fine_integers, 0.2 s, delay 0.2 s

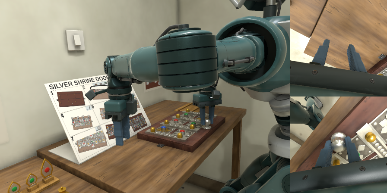R 236 -1 57, 0 0 -100, 55 84 0, 29. L 330 410 113, 0 0 -100, 34 -94 0, 40. Base. Camera -88 834 359, 60 -77 -21, -80 -60 -5
23583,-50,5713,8997,30099,-30,2908,33038,41041,11317,30915,5488,-6,4034,0,0,0

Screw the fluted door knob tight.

23593,-62,5792,9117,30056,-37,5008,33034,41038,11319,30917,5488,-5,4034,-17,12,0
